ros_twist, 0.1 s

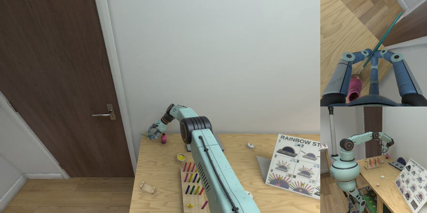R 670 84 93, -2 64 -77, 100 4 0, 4, tips 0 -12 147, 7 6 145, -6 6 145. Base. Head -15 35. Camera 54 186 787, 79 -22 -57, -27 -96 0

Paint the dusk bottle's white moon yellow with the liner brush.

twist: {linear: {x: 0.016, y: -0.029, z: -0.006}, angular: {x: 0.00, y: 0.01, z: -0.04}}
gripper: {position: 0.000}
thumb: {thumb_x: 0.000, thumb_y: 0.000, thumb_z: 0.000}
index: {index_x: 0.000, index_y: 0.000, index_z: 0.000}
middle: {middle_x: 0.000, middle_y: 0.000, middle_z: 0.000}
cmd_vel: {linear: {x: 0.000, y: 0.000}, angular: {z: 0.00}}
head: {pan: 0.00, tilt: 0.00}
